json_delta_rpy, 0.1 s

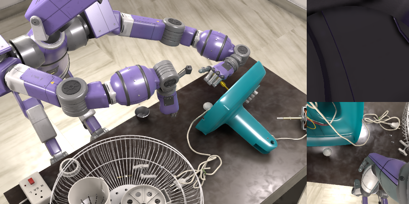R 431 262 82, -66 36 -66, 61 -25 -75, 16, tips 17 25 106, 17 68 107, 6 44 74, -10 40 66. L 449 413 67, -5 -83 -56, -41 53 -74, 0, tips 54 -100 78, 23 -46 56, 5 -44 52, -13 -42 47. Camera 1203 -369 1143, -55 40 -73, 61 79 -3

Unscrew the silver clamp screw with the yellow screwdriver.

{"left": {"position": {"x": 2.5, "y": -1.5, "z": 4.4}, "rotation": {"roll": -3.4, "pitch": 0.0, "yaw": 1.9}}}
